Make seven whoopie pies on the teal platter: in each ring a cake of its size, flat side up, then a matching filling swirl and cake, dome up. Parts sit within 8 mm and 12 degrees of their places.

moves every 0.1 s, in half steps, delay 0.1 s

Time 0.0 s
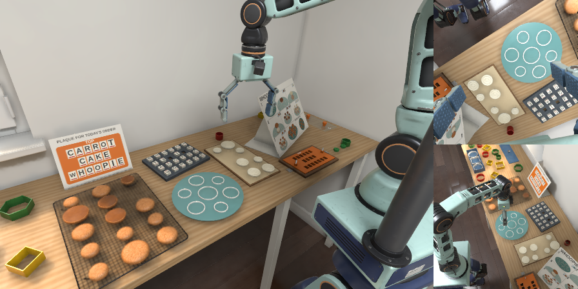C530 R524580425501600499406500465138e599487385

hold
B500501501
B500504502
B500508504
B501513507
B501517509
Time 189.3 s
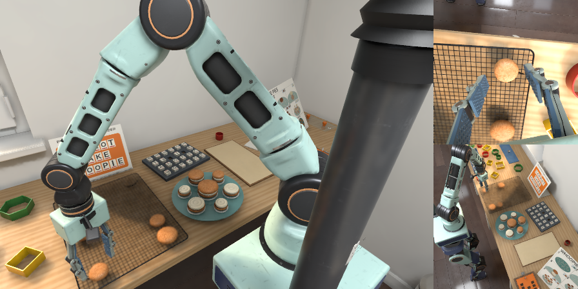C530 R428647348500600500445500417066e484508354

hold
hold
R500504500
R500508500
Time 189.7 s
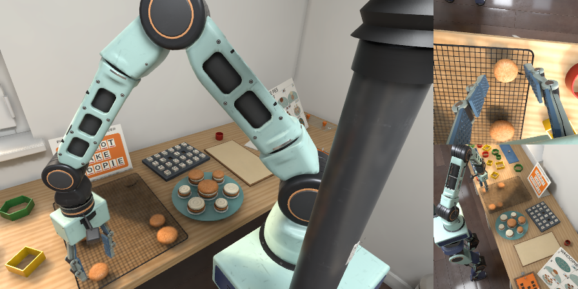C530 R428647348500600500445500417066e484508354

R500512500
R500510500
R500510500
R500510500
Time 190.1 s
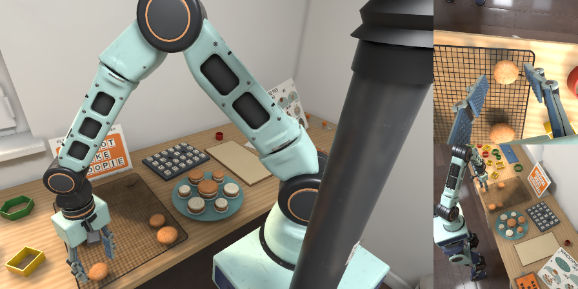C530 R428649348500600500445500417066e483509354

R500510500
R500510500
R500510500
R500510500
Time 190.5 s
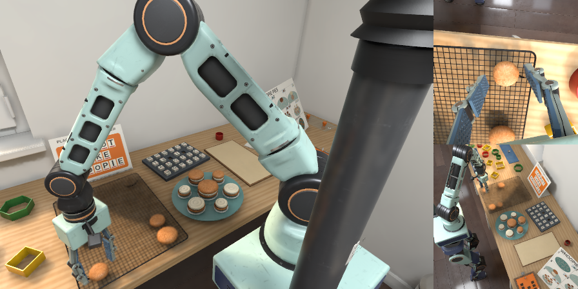C530 R428651348500600500445500417066e482510354

R500510500
R500510500
R500510500
R500510500
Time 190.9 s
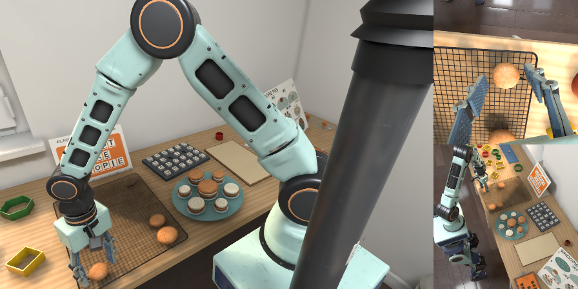C530 R428653348500600500445500417066e481512354

R500510500
R500512500
R500500500
hold
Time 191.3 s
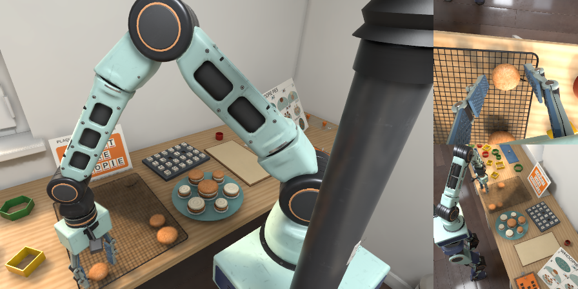C530 R428654348500600500445500417066e480512354

hold
hold
hold
hold
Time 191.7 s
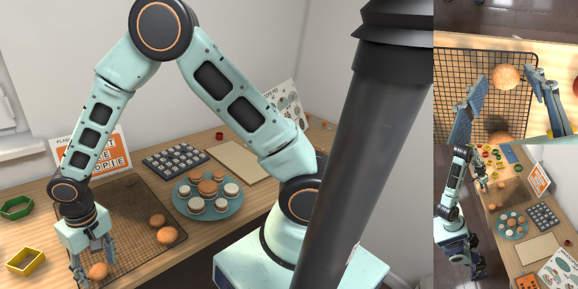C530 R428654348500600500445500417066e480512354

R500498500
R500496500500500500471
hold
hold
hold
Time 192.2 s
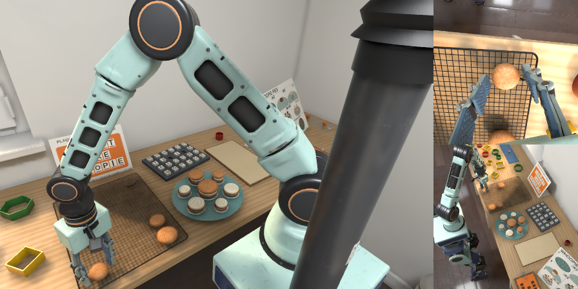C530 R428654348500600500445500417052e480512354

hold
hold
hold
hold
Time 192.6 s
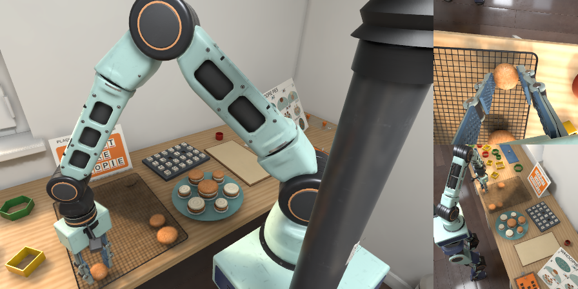C530 R428654348500600500445500417041e480512354

hold
R500486500
R501470504500500500495
R509454514
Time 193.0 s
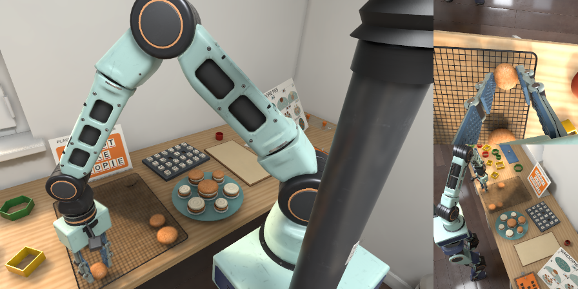C530 R428652348500600500445500417039e481511354

R521446531500502500500
R534452558500504500500
R547464579500506500500
R553472592500506500507
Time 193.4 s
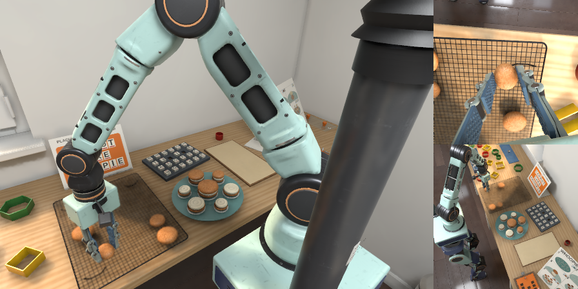C530 R433641357499600500443500418038e490504356

R557476595499506498500
R557482595499506498500
R558486594501506497500
R557492597502506499500
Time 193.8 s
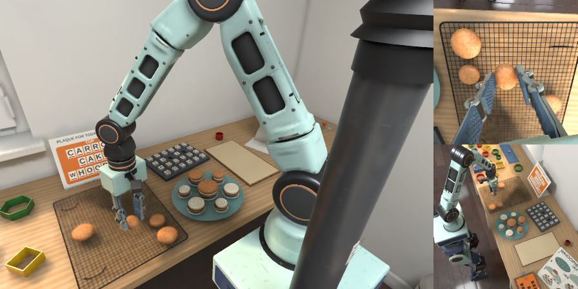C530 R445637378499600499440499420038e501499364

R557498595502506499500
R557502597502506499500
R557506597501506497500
R557510597499508498500
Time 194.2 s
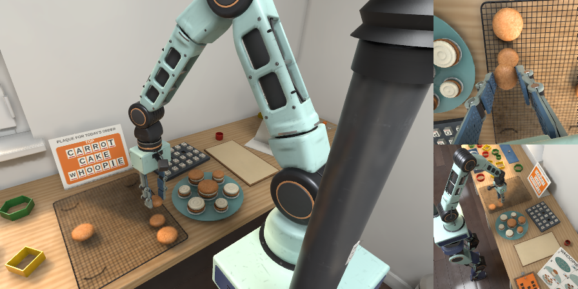C530 R459637401500600500436500423038e509499374

R557512595500506500500
R556514593502506499500
R552514586502506499500
R539512567502504499500
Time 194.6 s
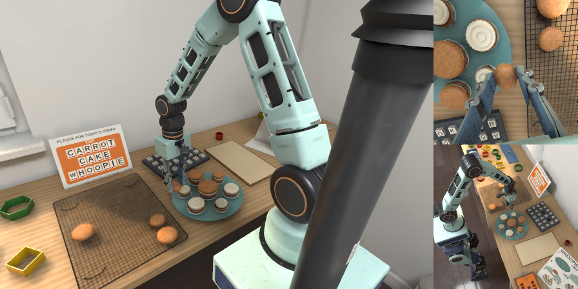C530 R470639419500600499432499426038e513501381

R525508544502504499500
R513504521502502499500
hold
R500500500
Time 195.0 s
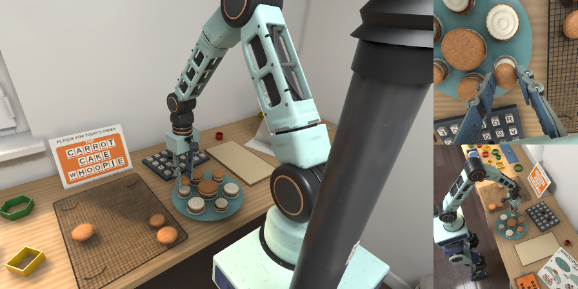C530 R474641427500600500431500428038e515503386

hold
R498502501
R498510501
R499520503
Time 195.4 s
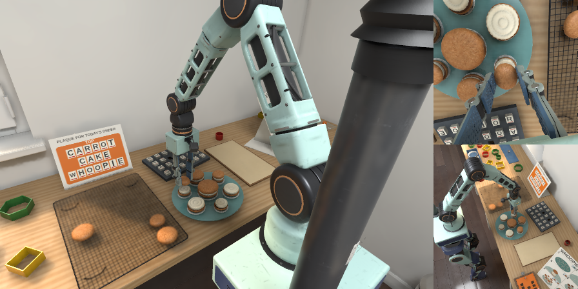C530 R474641427500600500431500428038e515503386

R499532503
R500536500
R500528500
R500514500
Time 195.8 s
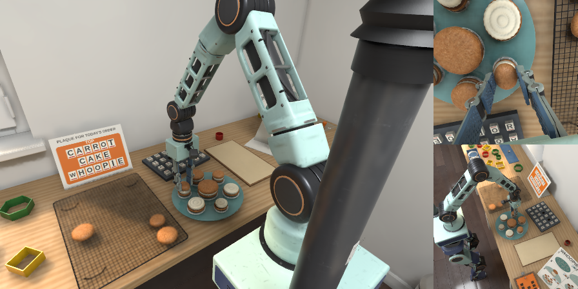C530 R474648427500600500431500428038e513507390

hold
R500502500
hold
hold
hold
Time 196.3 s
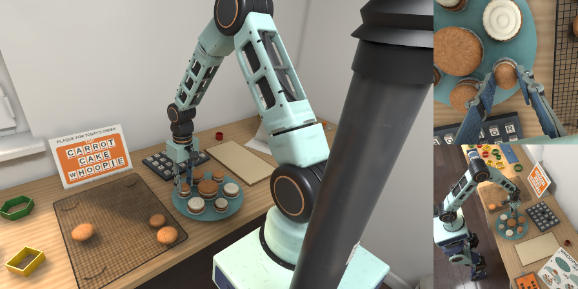C530 R474649427500600500431500428038e512507390

hold
R500502500500500500518
hold
hold
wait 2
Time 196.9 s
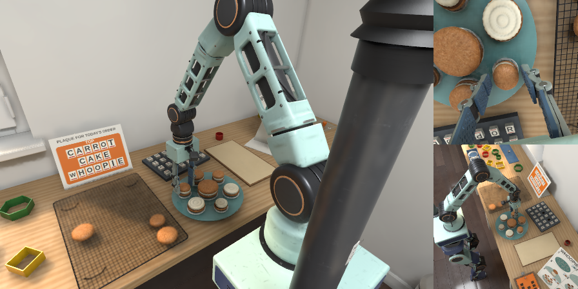C530 R474649427500600500431500428056e512507390

hold
R500492500
R500480500
R494464496
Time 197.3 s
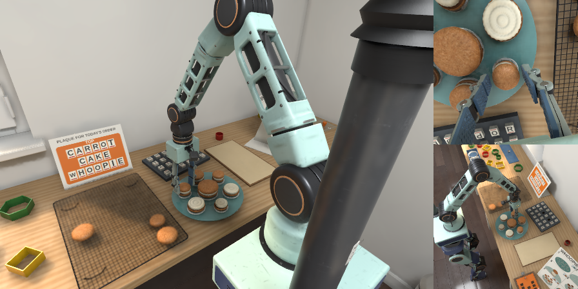C530 R474648427500600500431500428056e512507390

R483450487
R462450473500498500500
R438462459500494500500
R422476448500494500504
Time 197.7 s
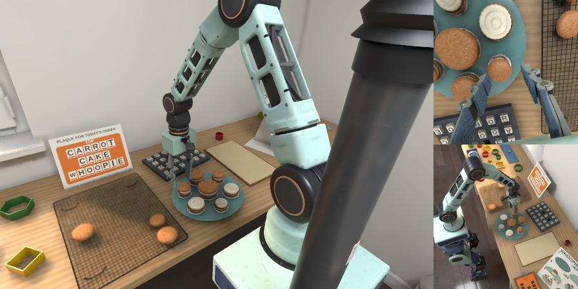C530 R470639424499600500431500427056e514503384

R415484441500494500500e468502481
R412486438500494500511
R411490441498494501500
R413496440498494501510
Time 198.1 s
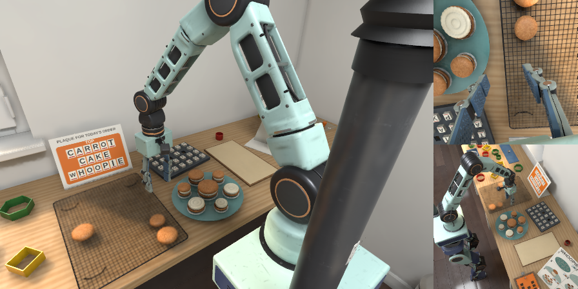C530 R452635412500600501435500424066e507502379

R413498440500494500500
R412502438500494500506
R412510438500492500500
R414520442499492503500
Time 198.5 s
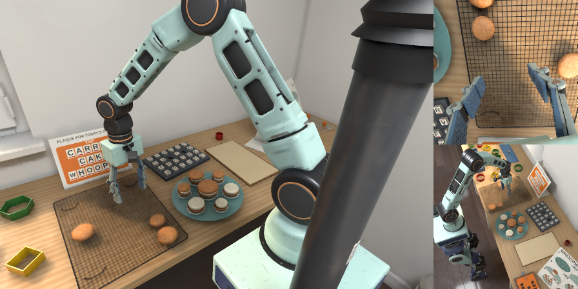C530 R433634399500600500438500421079e496506375

R414528442499494503500
R416534443501494502500
R421542446501494502500
R435540456
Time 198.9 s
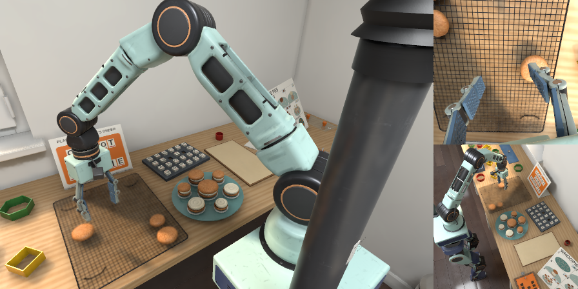C530 R413641385501600500443500418079e480518370

R455530471499498503500
R474516485501498502500
R490506495
hold
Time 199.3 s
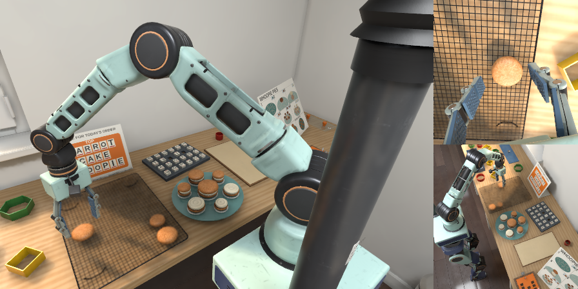C530 R404647379500600500444500417079e475524369

hold
hold
R501504502
R499508503
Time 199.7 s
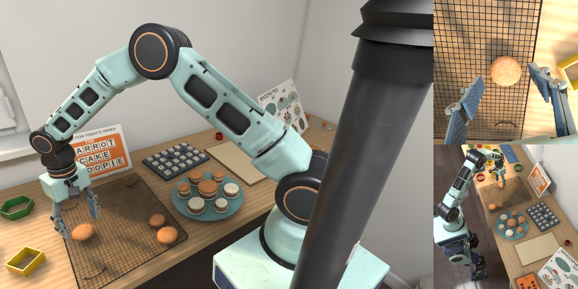C530 R404647379500600500444500417079e475524368

R499510503
R498510501
R500512500
R500512500
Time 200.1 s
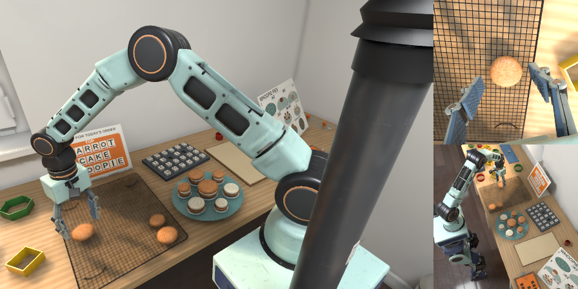C530 R404649379500600500444500417079e474525369

R500510500
R500510500
R500510500
R500512500
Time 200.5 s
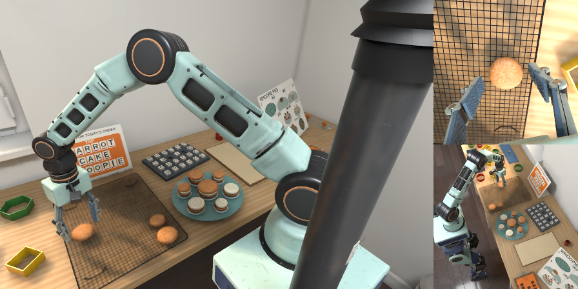C530 R404651379500600500444500417079e473526369

R500510500
R500510500
R500512500
R500512500
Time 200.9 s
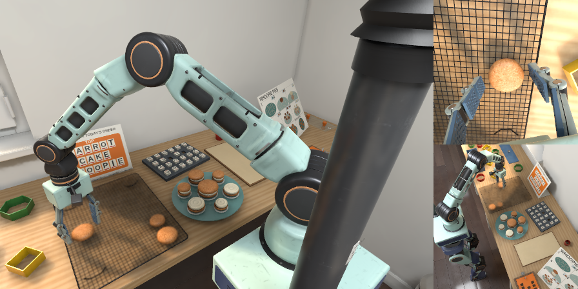C530 R404653379500600500444500417079e472527369

R500510500
R500510500
R500500500
hold
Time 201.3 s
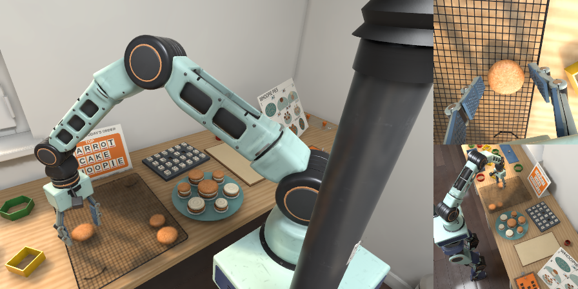C530 R404655379500600501444500417080e472528369

hold
hold
hold
hold
R501496502
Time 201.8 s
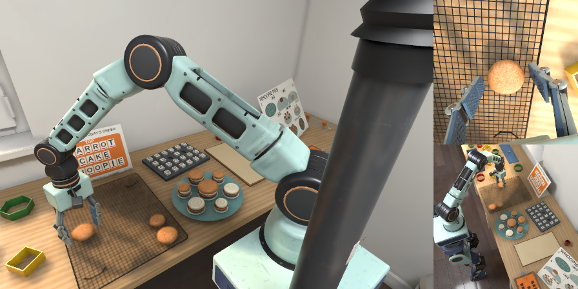C530 R404655379500600500444500417079e472528369

R500494500498500501470
hold
hold
R500500500
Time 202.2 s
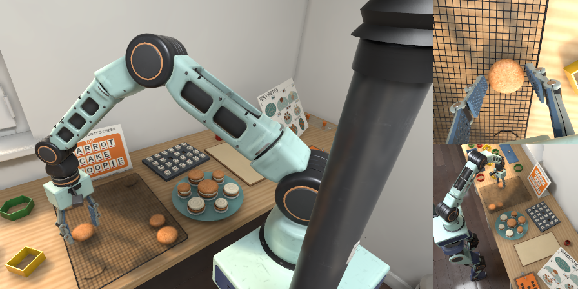C530 R404654379499600500444499417063e472528370

hold
hold
hold
hold
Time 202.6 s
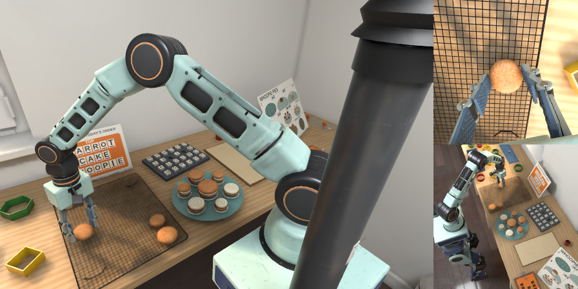C530 R404654379499600500444499417055e472528370

hold
hold
R500500500500500500494
R500498500
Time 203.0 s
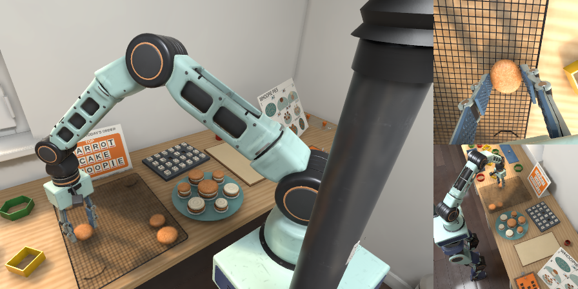C530 R404654379499600500444499417052e472528370

R500486500
R502472499500500500506
R515456506
R532448515
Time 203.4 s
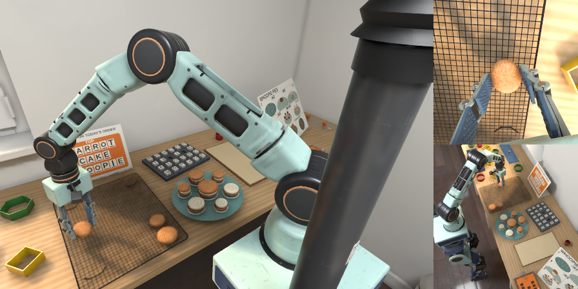C530 R404650379499600500444499417050e474526369

R561456526499502498500
R584468538501504497508
R596478542501506497500
R599480543499506498500
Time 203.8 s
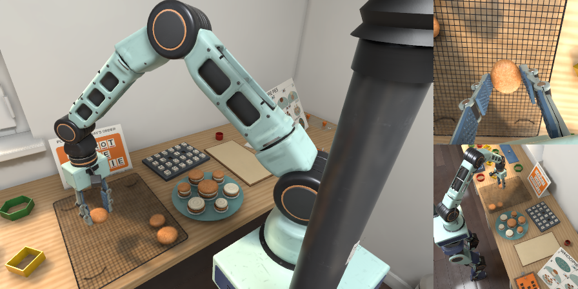C530 R418641386499600500443500418050e483515371

R599482543499504498500
R599484545499504498500
R601486545499504498500
R599488543499504498500
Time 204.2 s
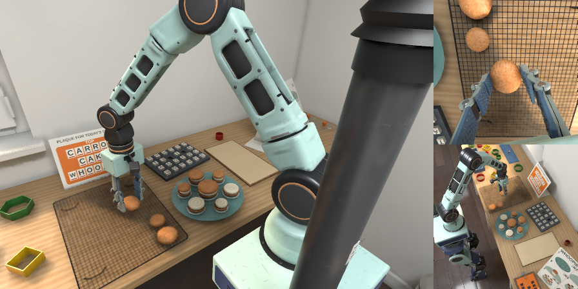C530 R440637395499600500440499420051e497505373

R598492543501504497500
R598496541501504497500
R598500543499504498500
R598502543499506498500
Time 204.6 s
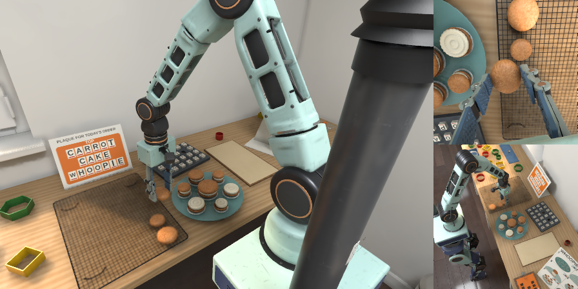C530 R461636405499600500438500422051e510499374

R601502545
R598504541501504497500
R599506543501504497500
R599510545499506498500
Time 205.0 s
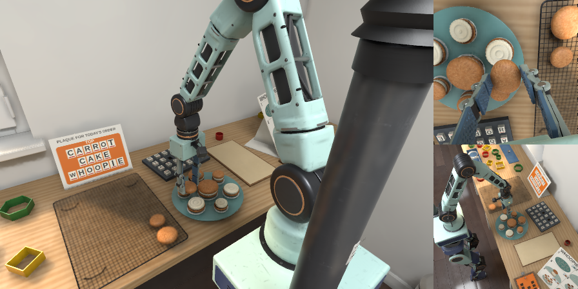C530 R482636414500600500435500424051e520496376

R599510545500506500500
R598510543502504499500
R598510541501504497500
R591510540501504497500
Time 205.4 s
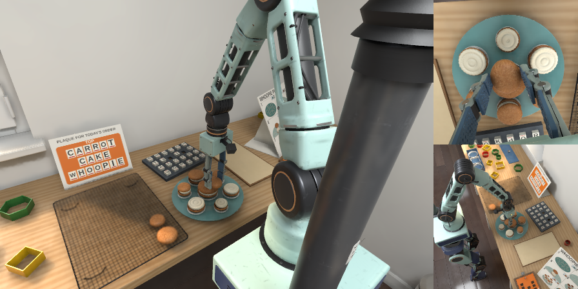C530 R504639424499600500433500426051e529495380

R569510532
R545506521
R522502510
hold
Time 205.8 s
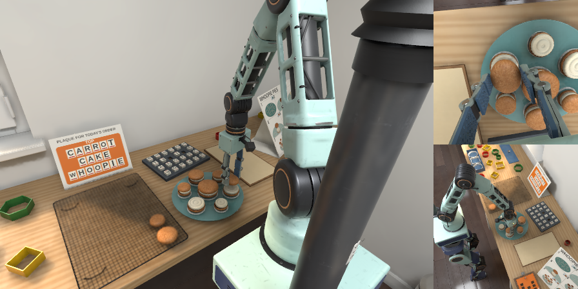C530 R517640430500600500431500427051e535497384

hold
R500500500500502500500
hold
R500502500
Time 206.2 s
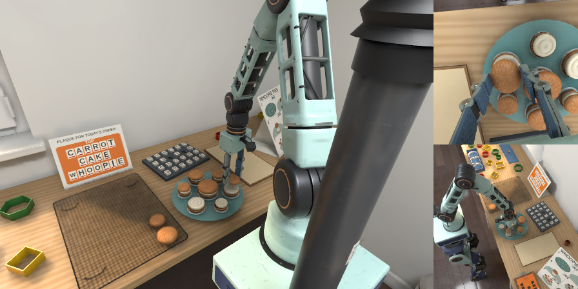C530 R517640430500600500431501428051e535497384

R498510501
R498522501
R500532500
R500538500
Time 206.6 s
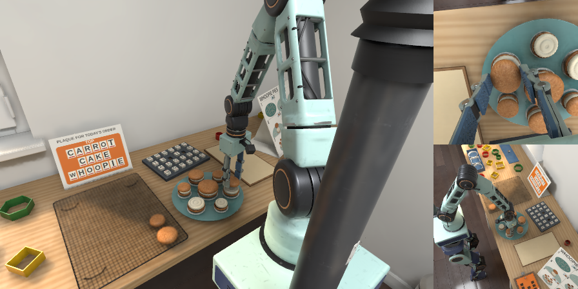C530 R517644430500600500431500428051e535498386

R500528500
R500514500
R499506498
hold
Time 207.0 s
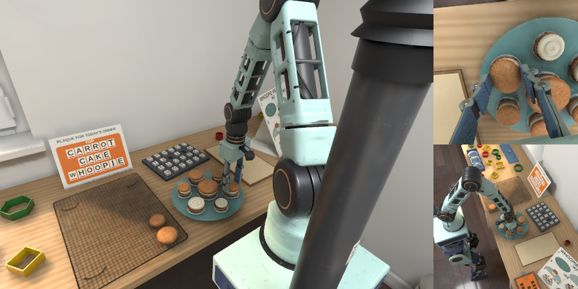C530 R517648430500600501431501428051e533501390

hold
hold
R500502500500500500519
hold
hold
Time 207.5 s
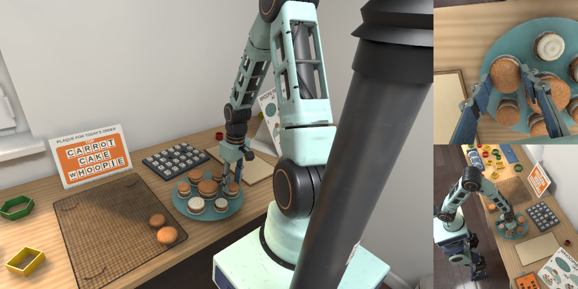C530 R517649430500600501431501428051e533501390

hold
hold
hold
R500498500
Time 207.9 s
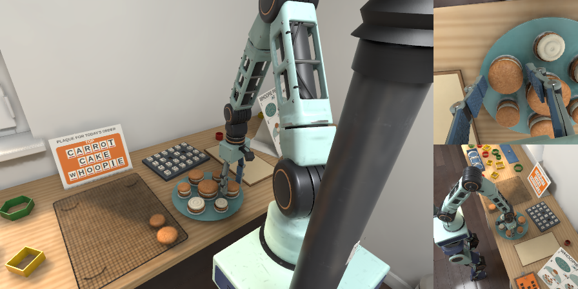C530 R517649430500600501431501428070e533501390

R502486499
R499472498
R490458489
R475450477
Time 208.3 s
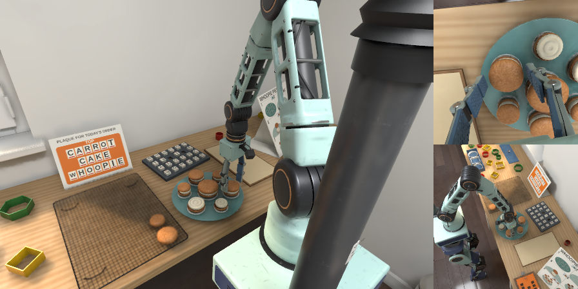C530 R517646430500600501431501428070e534499388

R456456456
R440470440498500501503
R428480429
R425486426500500500504
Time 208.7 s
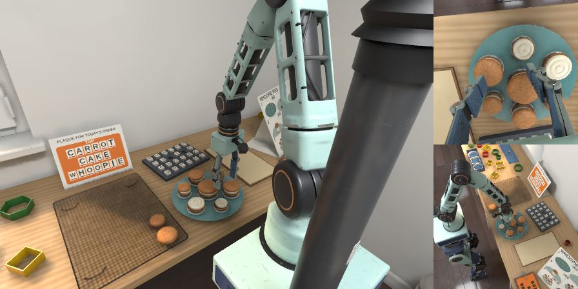C530 R509637421500600501431501428073e532493377

R424492424
R423496426498500501503
R424504428
R426512428
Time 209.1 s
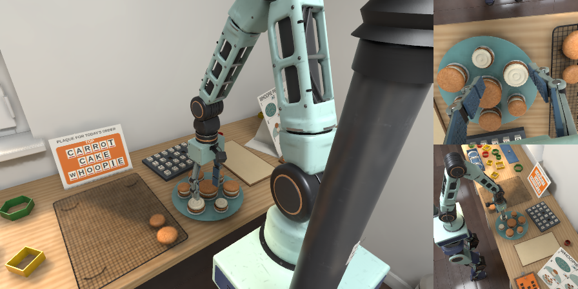C530 R492635405501600501431501428079e526491368

R427524425
R430532428
R433542436
R439546442
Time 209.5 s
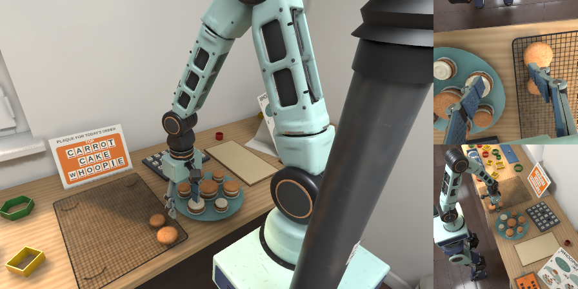C530 R477639389501600501431502428079e516493366

R457538457
R472526471
R487512487
R497504497
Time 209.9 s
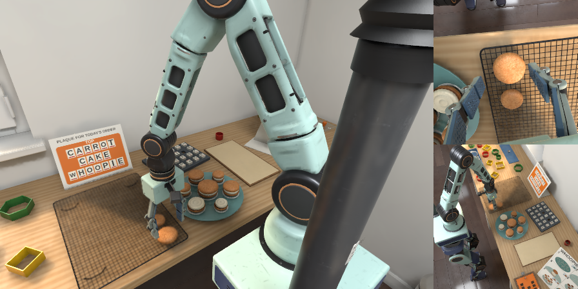C530 R467647380501600501431502428079e504498365

hold
hold
R499500498
R501504496
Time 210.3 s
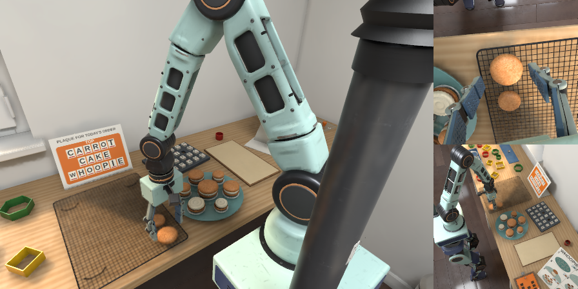C530 R467648379501600501431501428079e503498366

R503508495
R503510497
R502510499
R500510500
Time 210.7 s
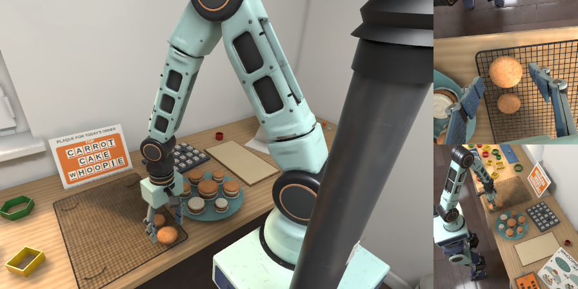C530 R467649378500600501431501428079e502499366

R500510500
R500512500
R500512500
R500510500
